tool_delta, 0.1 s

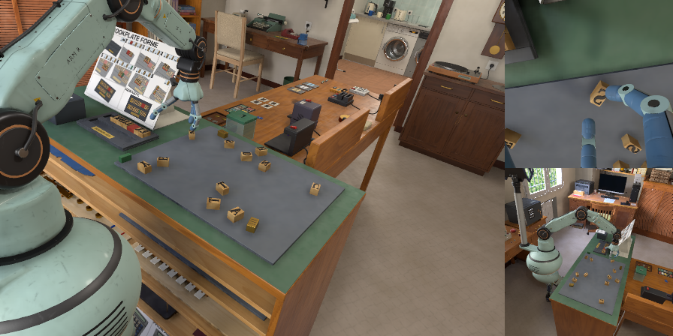R -154 486 1054, -1 100 0, 97 1 26, 101, tips 0 -111 126, 27 16 147, -28 16 147. Base. Camera 1412, 7 51 85, 99 -14 0

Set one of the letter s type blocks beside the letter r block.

R500502505499500501501t500500500i500500500m500500500
